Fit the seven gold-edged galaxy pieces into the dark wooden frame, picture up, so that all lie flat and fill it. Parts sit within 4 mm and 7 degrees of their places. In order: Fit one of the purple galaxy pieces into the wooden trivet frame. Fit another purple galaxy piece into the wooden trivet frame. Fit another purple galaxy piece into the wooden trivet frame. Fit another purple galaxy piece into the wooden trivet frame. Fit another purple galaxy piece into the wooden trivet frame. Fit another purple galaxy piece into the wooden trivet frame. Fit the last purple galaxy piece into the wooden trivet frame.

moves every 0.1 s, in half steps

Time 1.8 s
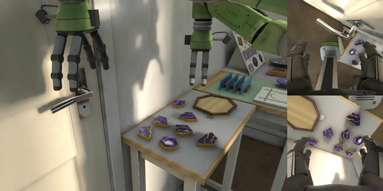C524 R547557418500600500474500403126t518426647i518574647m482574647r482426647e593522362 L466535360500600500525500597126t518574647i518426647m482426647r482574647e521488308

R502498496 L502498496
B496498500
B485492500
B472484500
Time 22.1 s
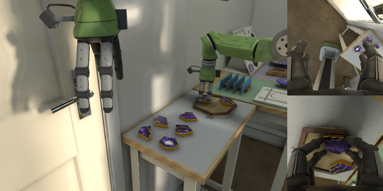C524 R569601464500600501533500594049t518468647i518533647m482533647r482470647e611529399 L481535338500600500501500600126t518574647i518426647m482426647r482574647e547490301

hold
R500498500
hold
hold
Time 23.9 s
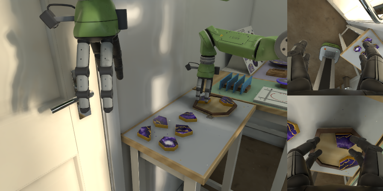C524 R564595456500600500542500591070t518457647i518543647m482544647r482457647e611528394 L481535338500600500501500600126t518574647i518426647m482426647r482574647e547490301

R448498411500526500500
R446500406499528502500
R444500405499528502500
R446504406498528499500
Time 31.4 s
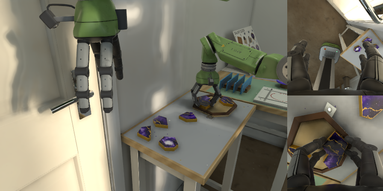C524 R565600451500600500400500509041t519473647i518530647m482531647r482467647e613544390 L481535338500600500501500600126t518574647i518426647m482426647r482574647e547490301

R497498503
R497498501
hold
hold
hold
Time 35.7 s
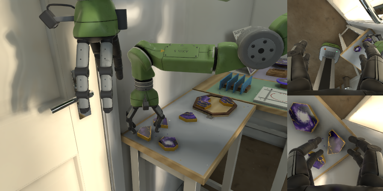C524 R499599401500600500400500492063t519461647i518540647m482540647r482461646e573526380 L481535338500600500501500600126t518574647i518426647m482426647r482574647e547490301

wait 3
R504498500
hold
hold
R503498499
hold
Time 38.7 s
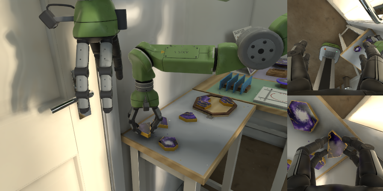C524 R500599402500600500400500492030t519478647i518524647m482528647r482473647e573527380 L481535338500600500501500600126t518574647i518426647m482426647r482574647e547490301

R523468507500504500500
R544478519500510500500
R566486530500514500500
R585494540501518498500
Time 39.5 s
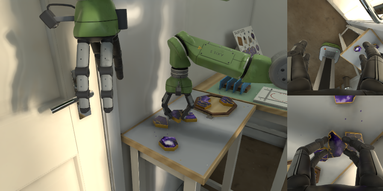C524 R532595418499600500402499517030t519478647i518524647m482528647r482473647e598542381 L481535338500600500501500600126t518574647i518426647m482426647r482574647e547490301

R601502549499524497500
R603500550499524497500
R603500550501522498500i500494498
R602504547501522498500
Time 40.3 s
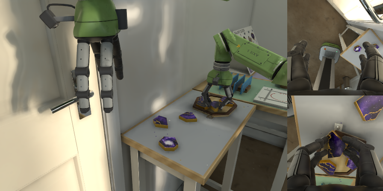C524 R575596439499600500414499550030t519478647i518524647m482528647r482473647e621548379 L481535338500600500501500600126t518574647i518426647m482426647r482574647e547490301

R575506534501516498500
R553504524502512496500
R531500513501508498500
R513498505
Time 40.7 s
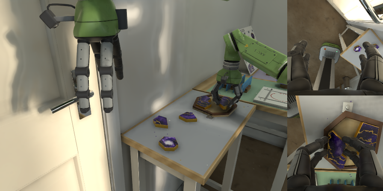C524 R585597444499600500418499557030t519478647i518524647m482528647r482473647e624549379 L481535338500600500501500600126t518574647i518426647m482426647r482574647e547490301

R504498500501500498500
hold
hold
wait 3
R499498497
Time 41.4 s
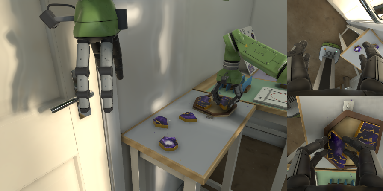C524 R585597444500600500417500556030t519478647i518524647m482528647r482473647e624548379 L481535338500600500501500600126t518574647i518426647m482426647r482574647e547490301

hold
R502498496
hold
hold
R499500497500506500500
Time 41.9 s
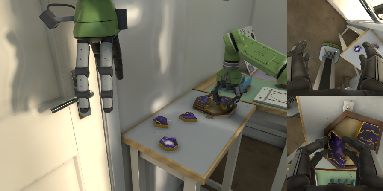C524 R585597444500600500417500556030t519478647i518524647m482528647r482473647e624549379 L481535338500600500501500600126t518574647i518426647m482426647r482574647e547490301

R497502497500510500500
R499506497
R501508498
R501510498
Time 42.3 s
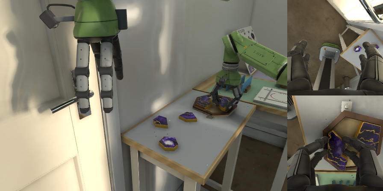C524 R584599444500600500420500560030t519478647i518524647m482528647r482473647e624549379 L481535338500600500501500600126t518574647i518426647m482426647r482574647e547490301

R501508498
R503504497502498501500
R508502497
R508500497500496500500
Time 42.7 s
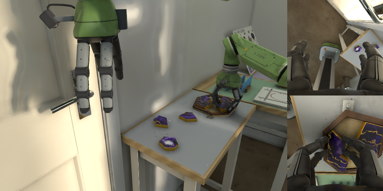C524 R585601444500600500419500559030t519478647i518524647m482528647r482473647e625549378 L481535338500600500501500600126t518574647i518426647m482426647r482574647e547490301

R505498498
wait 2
Rt500504499i500496499m500495499r500505499
Rt500501500i500499500m500498500r500502500
Rt500499500i500501500m500501500r500499500
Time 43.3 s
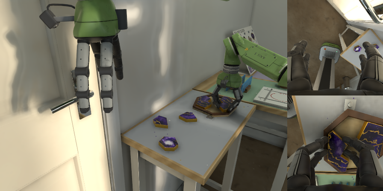C524 R586601444500600500419500558031t519477647i518524647m482529647r482473647e625549378 L481535338500600500501500600126t518574647i518426647m482426647r482574647e547490301

Rt500499500i500501500m500501500r500499500
Rt500498500i500502500m500502500r500498500
Rt500497500i500502500m500502500r500497500
Rt500493500i500505500m500505500r500494500
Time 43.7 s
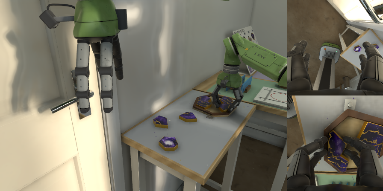C524 R586601444500600500419500558036t519474647i518527647m482531647r482470647e625549378 L481535338500600500501500600126t518574647i518426647m482426647r482574647e547490301

Rt500488500i500510500m500510500r500490500
Rt500489500i500511500
Rt500493499m500505499r500495499
Rm500500499r500499499
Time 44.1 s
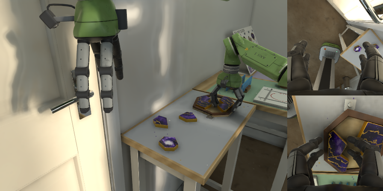C524 R586601444500600500419500558058t519463647i518537647m482539647r482462647e625549378 L481535338500600500501500600126t518574647i518426647m482426647r482574647e547490301

hold
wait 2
R501496498
R501494498
R502492496
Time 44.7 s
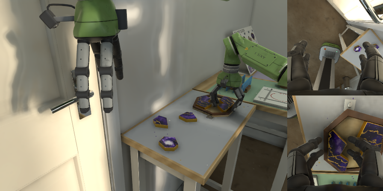C524 R585600444500600500419500558060t519462646i518538647m482539646r482462646e625549378 L481535338500600500501500600126t518574647i518426647m482426647r482574647e547490301

R502486496
R501480498
R493478495500498500500
R480478491500494500500
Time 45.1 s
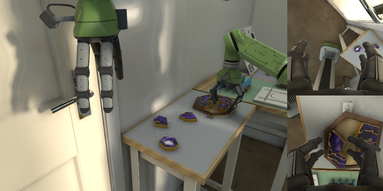C524 R584596443500600500418500557060t519462646i518538647m482539646r482462646e624549378 L481535338500600500501500600126t518574647i518426647m482426647r482574647e547490301

R455482483500488500500
R430488475500484500500
R409494468500478500500
R396498463499474502500
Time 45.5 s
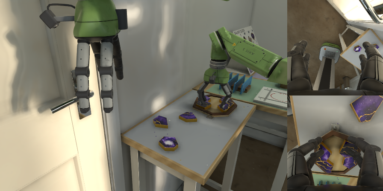C524 R567594438501600500411500545060t519462646i518538647m482539646r482462646e619547380 L481535338500600500501500600126t518574647i518426647m482426647r482574647e547490301

R392498463499474502500
R392500463499474502500
R390504462499474502500
R390506462501472503500
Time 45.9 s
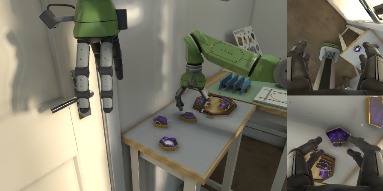C524 R543595430501600500403501526060t519462646i518538647m482538646r482462646e606544384 L481535338500600500501500600126t518574647i518426647m482426647r482574647e547490301

R390508462501472503500
R394510462501474503500
R404508466501478503500
R421506471498480504500
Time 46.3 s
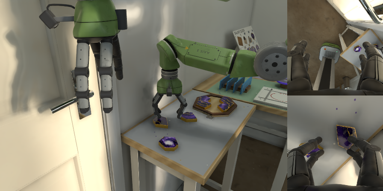C524 R521598423501600500400501508060t519462646i518538647m482538646r482462646e590537386 L481535338500600500501500600126t518574647i518426647m482426647r482574647e547490301

R448504480498486504500
R472500488501492503500
R491498496
hold
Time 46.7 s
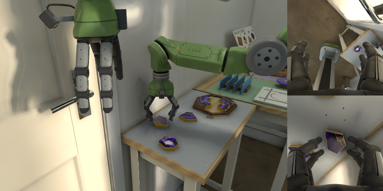C524 R515599421501600500400501502060t519462646i518538647m482538646r482462646e584533386 L481535338500600500501500600126t518574647i518426647m482426647r482574647e547490301

hold
R501498498
hold
R501504498
R502508501
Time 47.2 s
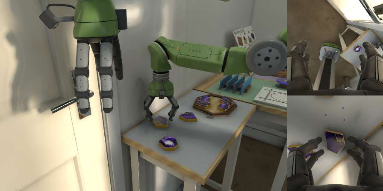C524 R514599421500600500400500502060t519462646i518538647m482538646r482462646e584533386 L481535338500600500501500600126t518574647i518426647m482426647r482574647e547490301

R503512499
R503516499
R503516499
R501510498
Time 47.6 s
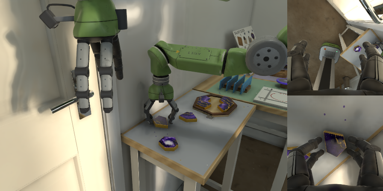C524 R514603421500600500400500502060t519462646i518538647m482538646r482462646e584533387 L481535338500600500501500600126t518574647i518426647m482426647r482574647e547490301

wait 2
R503498499
hold
Rt500503500i500497499m500497500r500502500
Rt500505500i500495499m500495500r500505500
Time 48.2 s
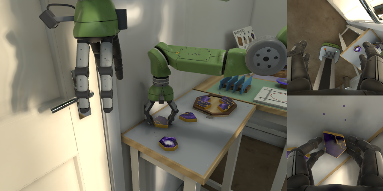C524 R514604421500600500400500502057t519464646i518537646m482537646r482463646e584533387 L481535338500600500501500600126t518574647i518426647m482426647r482574647e547490301

Ri500495500
Rt500505500i500495500m500495500r500505500
Rt500505500i500495500m500495500r500505500
Rt500505500i500495500m500495500
Rt500499500i500499500m500501500r500504500
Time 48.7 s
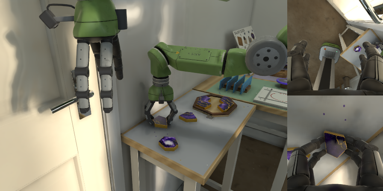C524 R514604421500600500400500502046t519469647i518531646m482532646r482469646e584534387 L481535338500600500501500600126t518574647i518426647m482426647r482574647e547490301

Rt500503499i500496499m500496499
Ri500495499m500495499r500504499
R503494497m500494499
R503488497499500502500
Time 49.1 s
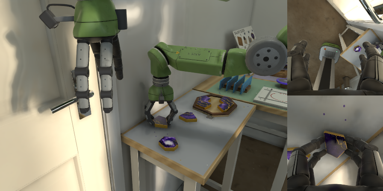C524 R514603421500600500400500502045t519469646i518531646m482532646r482469646e584534387 L481535338500600500501500600126t518574647i518426647m482426647r482574647e547490301

R501478498
R503470499m500496500
R509468504500498500500
R521470511501492498500
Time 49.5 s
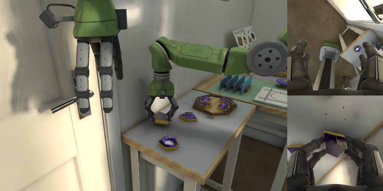C524 R515598421499600500400499502045t519469646i518531646m482532647r482469646e585534387 L481535338500600500501500600126t518574647i518426647m482426647r482574647e547490301

R539474525500484500500
R560486538500476500500
R578494552500466500500
R589496561501462498500
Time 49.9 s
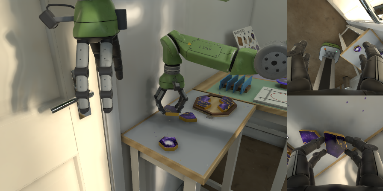C524 R527595430499600500401499484045t519469646i518531646m482532647r482469646e593537388 L481535338500600500501500600126t518574647i518426647m482426647r482574647e547490301

R593498563501460498500
R593500563501460498500
R591500562501460498500
R591500562501460498500
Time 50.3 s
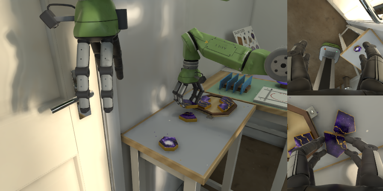C524 R547595444499600500411499455045t519469646i518531646m482532647r482469646e604540391 L481535338500600500501500600126t518574647i518426647m482426647r482574647e547490301

R592502565501460498500
R592502565501460498500
R593504563501460498500
R591504562503460499500
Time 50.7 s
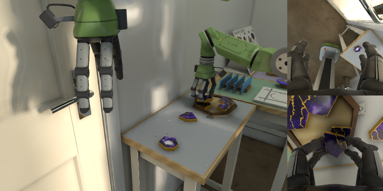C524 R567596459499600499429499430045t519469646i518531646m482532647r482469646e611540395 L481535338500600500501500600126t518574647i518426647m482426647r482574647e547490301

R582504554502464501500
R566502545500472500500
R546500530501482498500
R526500515503488499500
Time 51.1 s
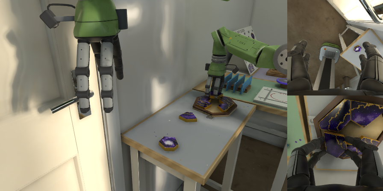C524 R582597469499600499445499416045t519469646i518531646m482532647r482469646e616539400 L481535338500600500501500600126t518574647i518426647m482426647r482574647e547490301

R511500505
hold
hold
hold
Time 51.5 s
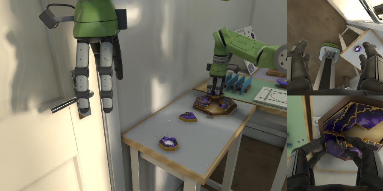C524 R583598470499600500447500415045t519469646i518531646m482532647r482469646e616539400 L481535338500600500501500600126t518574647i518426647m482426647r482574647e547490301

R502496501
R503496503501498498500
R502500501
R501504498500500500500
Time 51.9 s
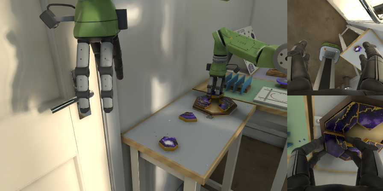C524 R583598471500600500448500414045t519469646i518531646m482532647r482469646e616539401 L481535338500600500501500600126t518574647i518426647m482426647r482574647e547490301

R501504498
hold
R502500496
hold
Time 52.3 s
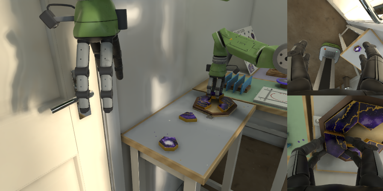C524 R583599471500600500448500415045t519469646i518531646m482532647r482469646e616539401 L481535338500600500501500600126t518574647i518426647m482426647r482574647e547490301

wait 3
Rt500502500i500498500m500498500r500502500
Rt500499500i500499500m500499500r500501500
Ri500501500m500501500r500499500
Rt500498500i500502500m500502500r500498500
Rt500498500i500503500m500503500r500497500
Rt500497500i500504500m500503500r500497500
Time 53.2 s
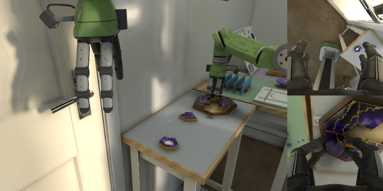C524 R583599471500600500448500415049t519467646i518533647m482534647r482467646e616539401 L481535338500600500501500600126t518574647i518426647m482426647r482574647e547490301

Rt500492500i500509500m500508500r500492500
Rt500490500i500511500m500510500r500490500
Rr500491500
hold
